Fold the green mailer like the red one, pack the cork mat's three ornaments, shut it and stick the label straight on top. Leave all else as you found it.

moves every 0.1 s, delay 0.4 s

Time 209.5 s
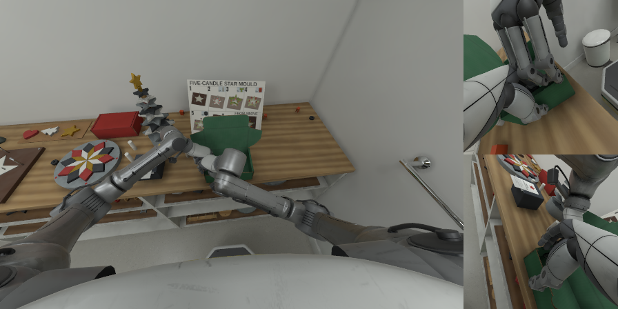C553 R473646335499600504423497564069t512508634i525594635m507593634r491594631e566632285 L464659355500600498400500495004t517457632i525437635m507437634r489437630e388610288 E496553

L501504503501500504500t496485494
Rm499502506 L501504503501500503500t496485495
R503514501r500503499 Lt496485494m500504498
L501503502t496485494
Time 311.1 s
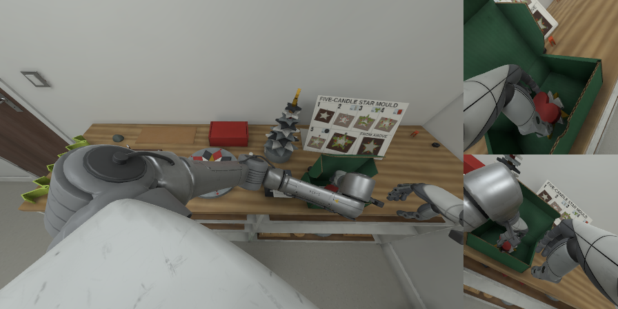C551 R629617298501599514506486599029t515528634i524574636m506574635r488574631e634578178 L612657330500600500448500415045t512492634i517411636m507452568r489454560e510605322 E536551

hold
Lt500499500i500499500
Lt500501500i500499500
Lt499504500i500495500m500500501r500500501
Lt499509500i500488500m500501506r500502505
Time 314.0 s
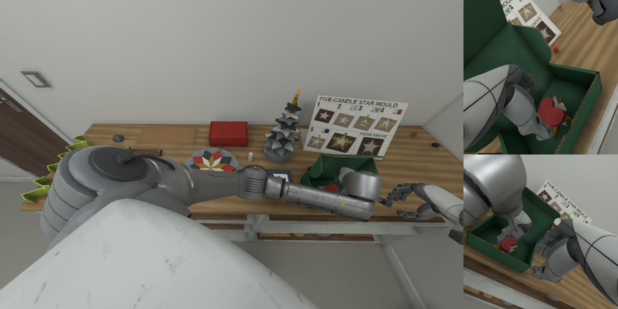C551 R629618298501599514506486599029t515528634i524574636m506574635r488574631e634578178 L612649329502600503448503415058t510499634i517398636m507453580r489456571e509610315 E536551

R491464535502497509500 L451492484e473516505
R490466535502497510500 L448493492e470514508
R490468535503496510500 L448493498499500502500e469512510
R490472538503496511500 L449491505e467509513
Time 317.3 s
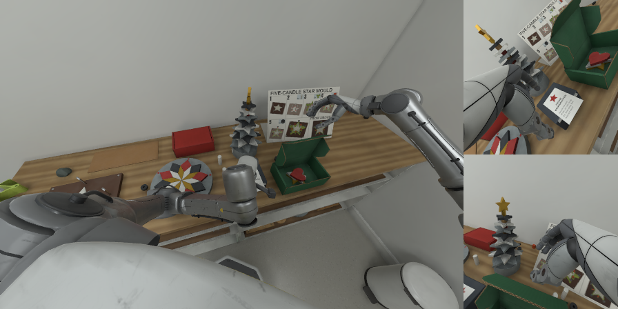C550 R569591383446584502466476591046t514520634i525582636m506582636r488582631e629577277 L507625333503599514480514403058t510499634i517398636m507453580r489456571e429628303 E516550

hold
hold
hold
hold
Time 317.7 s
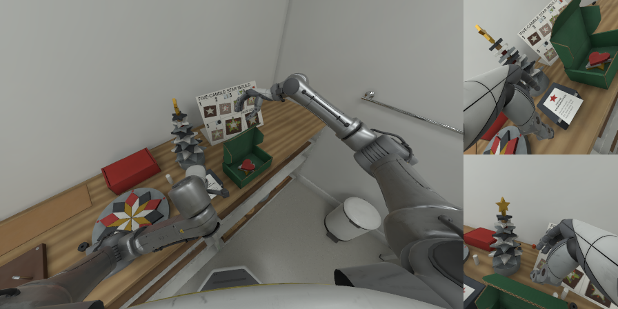C548 R506591399449584481434476571046t514520634i525582636m506582636r488582631e601577324 L467625329497599514519514403058t510499634i517398636m507453580r489456571e407629271 E493548

hold
R498513501496500496500
R499527500492500492500
R507529490
R519524478
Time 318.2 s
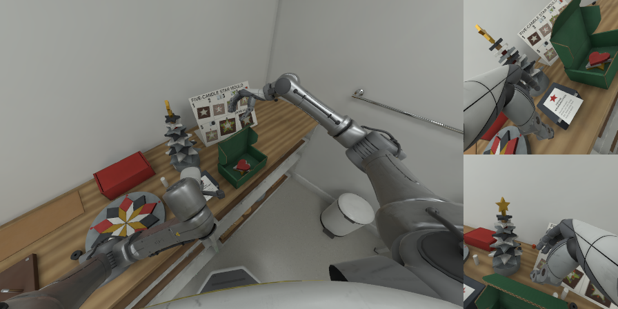C548 R502591399450584480432476569046t514520634i525582636m506582636r488582631e599577326 L465625328497599514522514403058t510499634i517398636m507453580r489456571e406629269 E492548

R527521470502500501500
R526520470502500502500 L501499498500500500500
R517519480499500500500
R505519493496500497500t500497500r500501500
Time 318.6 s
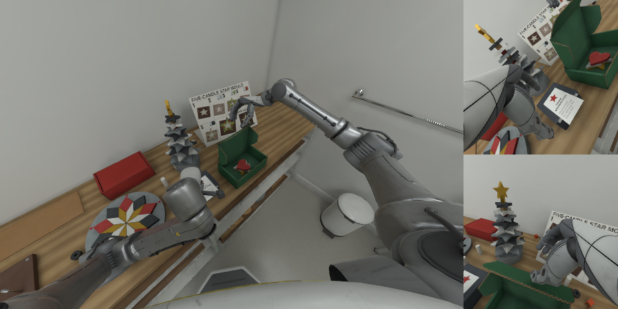C548 R505602396456586474431486571046t514520634i524582636m506582636r488582631e599578326 L465626328497599514522514403058t510499634i517398636m507453580r489456571e407629269 E492548

R493519506493499493500i500501500 L498500500
R486518513492499491500t500498500i500499500m500499500r500499500
R485516513493500493500
R489515510496500496500t500502500i500497500m500498500
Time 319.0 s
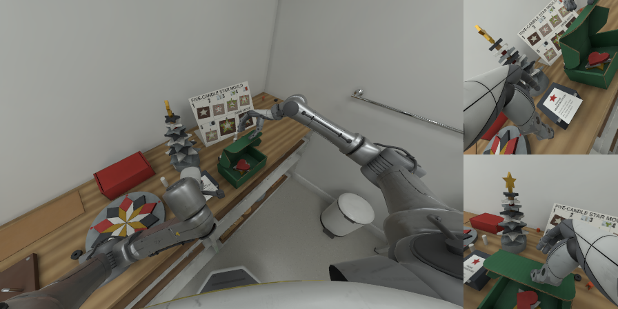C548 R513610388455586475431485571044t514522634i524582636m506582636r488582631e609584317 L465625328497599514522514403058t510499634i517398636m507453580r489456571e405629270 E492548

R495511505501500500500t501505500i500496500m500496500r500496500
R500508500505500503500t500501500i500495500m500495500r500496500
R507509492505501504500t500504499i500497499m500499499r500494500
R512512486504501504500t500506499i500497499m500500499r500495500
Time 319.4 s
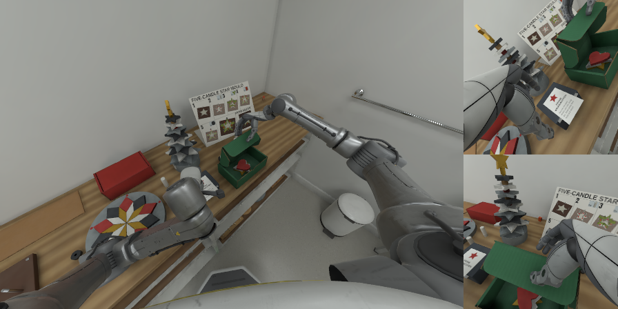C548 R509618392464586464430500571047t513518634i524581636m506581635r488582631e601583323 L465626328497599514522514403058t510499634i517398636m507453580r489456571e406629269 E492548

R516516481506500506500t501508499i500497499m500499499r500496500
R518520478509500508500t500507500r500499500
R518523479511500511500t500506500i500497500
R515522482511500511500t500508499
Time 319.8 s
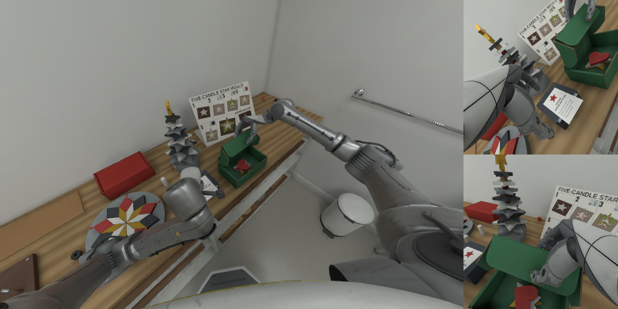C548 R510622391461586468430495571040t514521634i524576635m506577635r488577631e601586321 L465625328497599514522514403058t510499634i517398636m507453580r489456571e406629269 E492548

R508515489507500507500t501509499i500497500m500498501r500498500
R502507496502500503500t501510498m500497500
R499502499t500509499
Rt500509499
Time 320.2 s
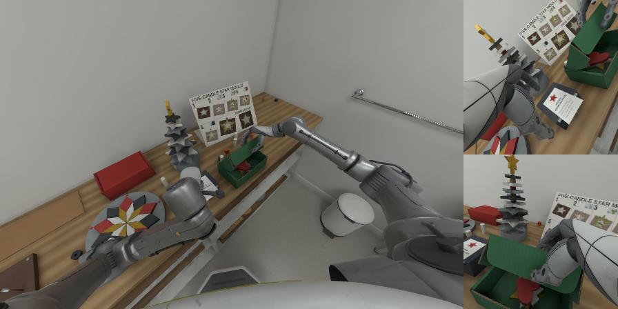C548 R517629384450584480432476569038t514521634i525574635m506577634r488578631e610594309 L465625328497599514522514403058t510499634i517398636m507453580r489456571e406629269 E492548

Rt500506499i500499500m500498500r500499500
Rt500504499i500501500m500499500
R500502498500500501500t500503499
R502509495504500505500t500501500i500499500m500499500r500499500
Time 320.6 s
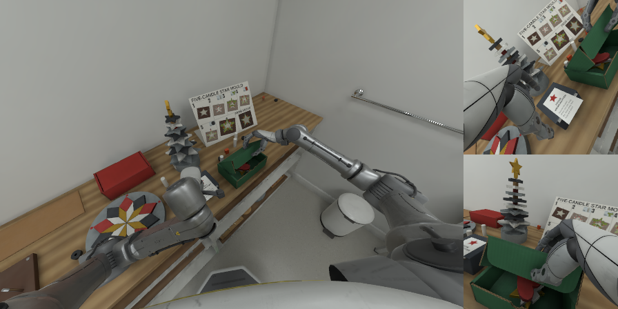C548 R518632383446583484433470568036t514523634i525573635m506576635r489578631e612598303 L465625329497599514522514403058t510499634i517398636m507453580r489456571e406629270 E492548

R505516491509500509500t500500501i499500500m500501500r500501500
R508520489511500510500t500499500i500501500
R507519490509501508500t500501500i500501500
R504516493502501502500i500501500m500501500e499507491
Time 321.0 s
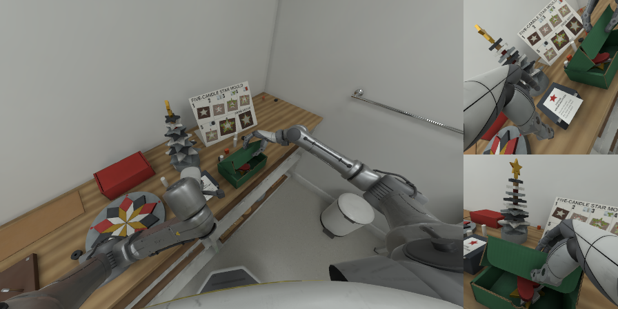C548 R518632383445582484433469568037t514522634i525574635m506577635r489579632e612598303 L465625328497599514522514403058t510499634i517398636m507453580r489456571e406629269 E492548

R502512495495500496500t500501500i500502500m500502500r500501500
R502509496491500491500t500501499i500504500m500503500r500502500
R503509495490500489500t501503499i500502500r499501500
R503505492495501490500t500502499i500508500m500505500r499503500
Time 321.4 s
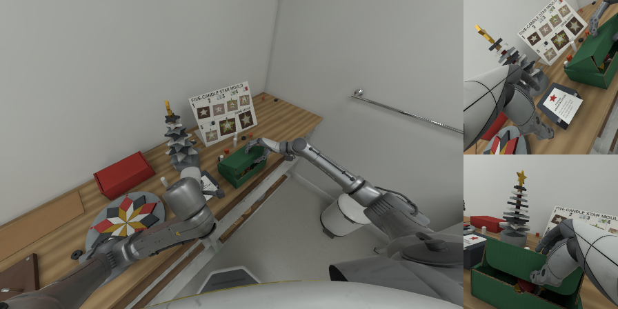C548 R521640379436576495438453563043t513518634i525574635m507579635r489581632e612607293 L465625329497599514522514403058t510499634i517398636m507453580r489456571e406629270 E492548

R501500489500502492500t501503499i500506500m500503500r498500500
R501498487503503492500t500498500i500508500m500505500r499501500
R501498487505503492500t500498500i500503500m500501500r499497499
R501498487505502492500t499495500i500505500m500504500r500500499
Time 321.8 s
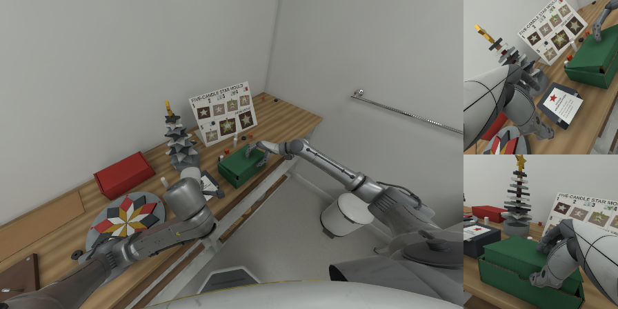C548 R523644377445583486434468567048t513516634i525577635m507582635r489587632e615603295 L465626328497599514522514403058t510499634i517398636m507453580r489456571e406629269 E492548

R501498487504502493500t500498500i500502500m500501500r500497499e505500493
R500498487504502493500t499495500i500505500m500504500r500502500
R500499488505502493500t499493500i500507500m500507500r500505500
R501503492t499493500i500508500m500509500r500509500
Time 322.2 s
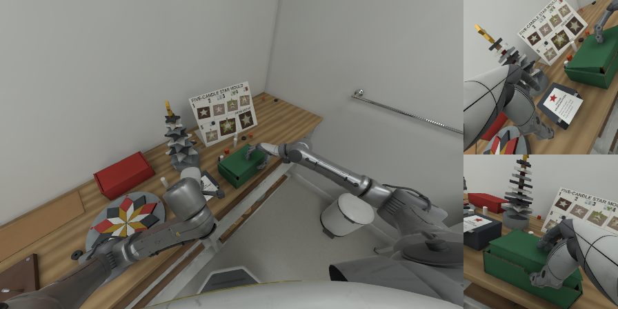C548 R524644373455589493433472568054t513515634i525585635m507586635r488590631e618601293 L465626328497599514522514403058t510499634i517398636m507453580r489456571e406629269 E492548

R501508495501501499500m499508500r501505500
R500511497
R500511498
R500508499r500499501
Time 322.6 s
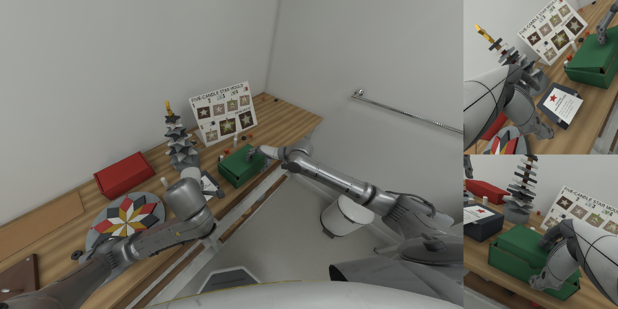C548 R525644369464593499432474569068t512509634i525592635m507594635r488594631e620602288 L465626328497599514522514403058t510499634i517398636m507453580r489456571e406629269 E492548

hold
R499490498m500498500r499499501
R499476498m501497500r499498500
R499468499m501497500r500499500
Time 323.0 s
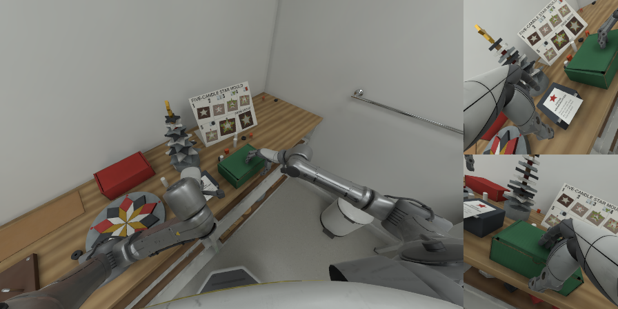C548 R525649368464593500433474569076t511506634i525596635m506600635r489598631e620604286 L465626328497599514522514403058t510499634i517398636m507453580r489456571e406629269 E492548

R499470499
R499481499r500501500
hold
hold
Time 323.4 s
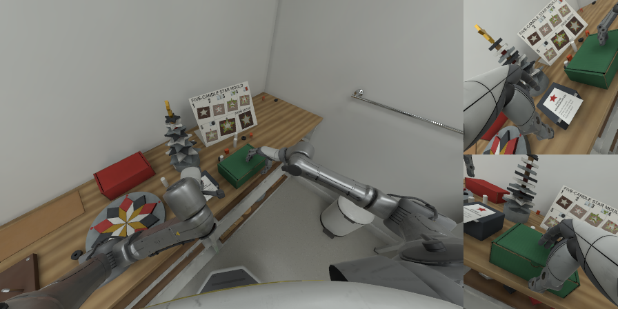C548 R525643368464593500433474569075t511506633i525596635m506598635r488596632e621603287 L465626328497599514522514403058t510499634i517398636m507453580r489456571e406629269 E492548

hold
hold
hold
R499499500
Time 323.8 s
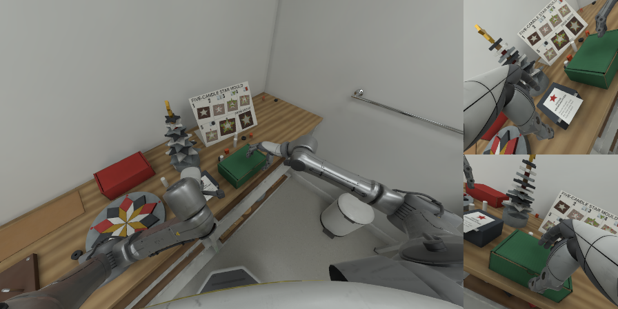C548 R525637368464593500432474569074t511506633i525596635m507597635r488597632e622600288 L465626328497599514522514403058t510499634i517398636m507453580r489456571e406629269 E492548

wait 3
B500497503
B498490510
B496479521
B495467533
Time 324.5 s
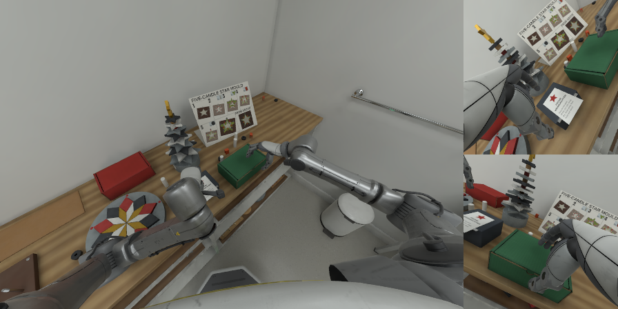C548 R525637368464593500432474569074t511506633i525596635m507597635r488597632e622600289 L465626328497599514522514403058t510499634i517398636m507453580r489456571e406629269 E492548

B494457543
B492449551
B492443557
L500499499 B492439561
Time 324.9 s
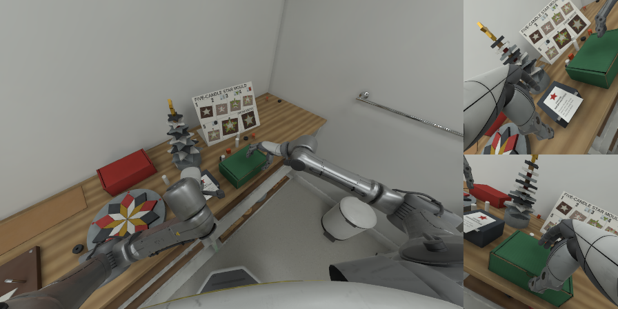C548 R526637368464593500432474569074t511506633i525596635m507597635r488597632e623600287 L466626328497599514522514403058t510499634i517398636m507453580r489456571e406629270 E492548

B492436564
B491436564
B492438562
B492443558
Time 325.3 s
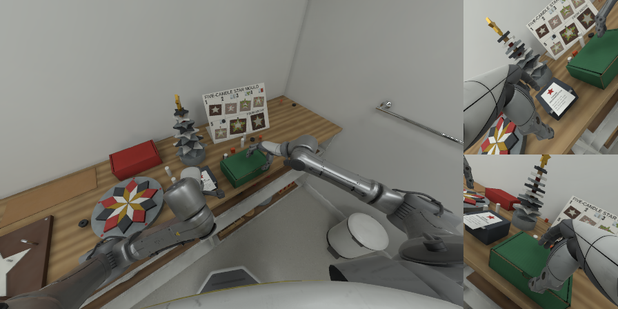C548 R525637369464593500432474569074t511506633i525596635m507597635r488597632e620600286 L465626329497599514522514403058t510499634i517398636m507453580r489456571e404629272 E492548

B493449552
B494458543
B495467533
B496478523
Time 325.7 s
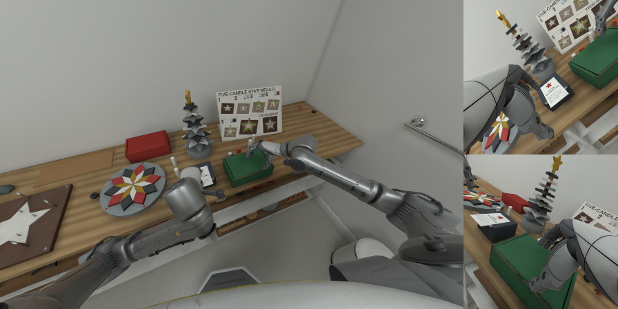C548 R525637369464593500432474569074t511506633i525596635m507597635r488597632e620600287 L465625329497599514522514403058t510499634i517398636m507453580r489456571e403629272 E492548

B498489512
R498499498
hold
hold
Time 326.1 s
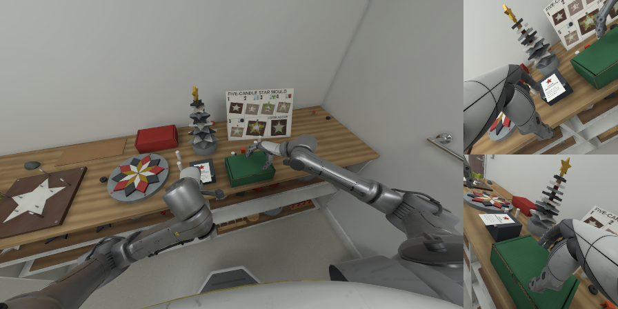C548 R525637369464593500432474569074t511506633i525596635m507597635r488597632e620600288 L464626328497599514522514403058t510499634i517398636m507453580r489456571e403629270 E492548

hold
hold
hold
hold
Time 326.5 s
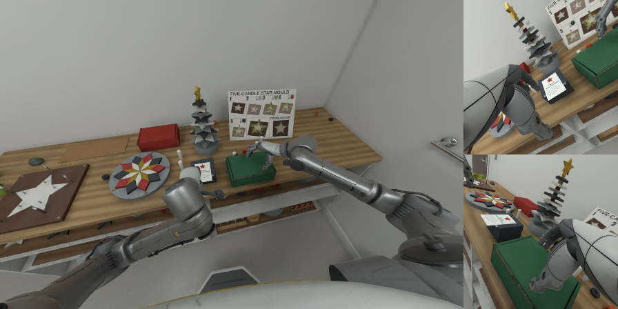C548 R525637368464593500432474569074t511506633i525596635m507597635r488597632e622600289 L465626328497599514522514403058t510499634i517398636m507453580r489456571e406629269 E492548

hold
E501501
E505505
E509509
